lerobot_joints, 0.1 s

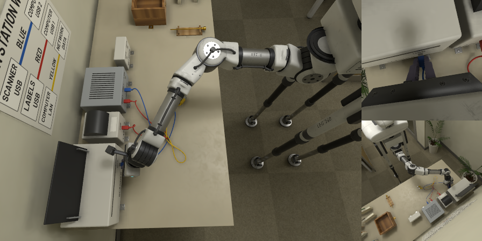R joints 7 101 -106 71 78 -66 70, 911 281 66, 50 -1 -87, -1 -100 0, 15. Torso joints 558. Base. Camera 688 420 890, 0 -35 -94, -100 3 -2
{"j1.pos": 6.9, "j2.pos": 101.4, "j3.pos": -106.3, "j4.pos": 70.7, "j5.pos": 77.8, "j6.pos": -66.4, "j7.pos": 70.0, "grip.pos": 13, "t1.pos": 558.3, "forward.pos": 0.0, "left.pos": 0.0, "turn_left.pos": 0.0}

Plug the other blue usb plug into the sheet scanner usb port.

{"j1.pos": 5.9, "j2.pos": 100.5, "j3.pos": -106.2, "j4.pos": 67.6, "j5.pos": 77.6, "j6.pos": -65.8, "j7.pos": 68.1, "grip.pos": 7, "t1.pos": 558.3, "forward.pos": 0.0, "left.pos": 0.0, "turn_left.pos": 0.0}
